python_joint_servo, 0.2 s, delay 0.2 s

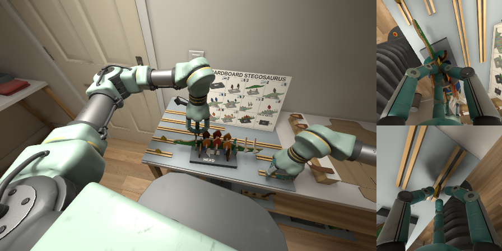R joints 92 50 -110 119 -124 86 36, 420 -242 50, 0 1 -100, -99 -14 0, 24, tips 0 -20 147, 17 10 147, -17 10 147. L joints 87 33 -79 116 -129 120 60, 432 111 174, 0 -4 -100, 95 30 -1, 2, tips 0 11 146, 5 -6 144, -6 -6 144. Torso joints 352. Base. Camera 100 27 584, 62 23 -75, 35 -94 0
right.servo_j([1.604, 0.879, -1.926, 2.077, -2.158, 1.504, 0.635])
right.gripper.move(0.024)
right.move_thumb(0.000, -0.020, 0.147)
right.move_index(0.017, 0.010, 0.147)
right.move_middle(-0.017, 0.010, 0.147)
left.servo_j([1.520, 0.571, -1.380, 2.017, -2.249, 2.093, 1.041])
left.gripper.move(0.002)
left.move_thumb(0.000, 0.011, 0.146)
left.move_index(0.005, -0.006, 0.144)
left.move_middle(-0.006, -0.006, 0.144)
torso.move(0.352)
base.move(0.000, 0.000, 0.000)

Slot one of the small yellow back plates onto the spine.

right.servo_j([1.605, 0.878, -1.925, 2.077, -2.157, 1.505, 0.636])
right.move_index(0.018, 0.010, 0.147)
right.move_middle(-0.017, 0.010, 0.146)
left.servo_j([1.521, 0.572, -1.386, 2.020, -2.254, 2.094, 1.042])
left.gripper.move(0.009)
left.move_thumb(0.000, -0.010, 0.134)
left.move_index(-0.012, 0.008, 0.129)
left.move_middle(0.012, 0.007, 0.129)
